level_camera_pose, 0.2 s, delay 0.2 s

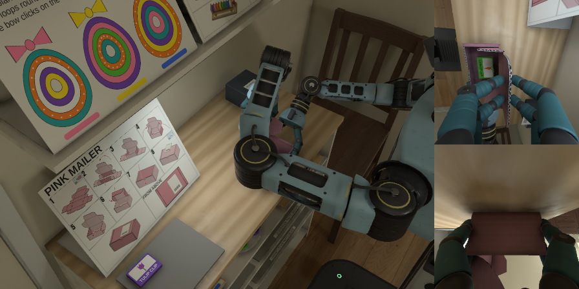R 195 1030 950, -47 57 -67, 82 1 -57, 101, tips 19 -59 132, 19 58 133, -19 59 132, -19 -61 132. L 110 865 915, -14 99 10, -82 -17 55, 8, tips 19 13 130, 19 -11 129, -19 -11 130, -19 11 129. Base. Camera 1066, 0 73 68, 100 1 0
R549757487453557433582501443101t500500500i500500500m500500500r500500500 L528716479486599510418483555008t500500500i500500500m500500500r500500500 B500500500

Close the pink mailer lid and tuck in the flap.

R549758487453557433582501443087t501536503i499445497m499460502r499535504 L527716479486599510418483555000t500495501i500504502m500498502r500503502
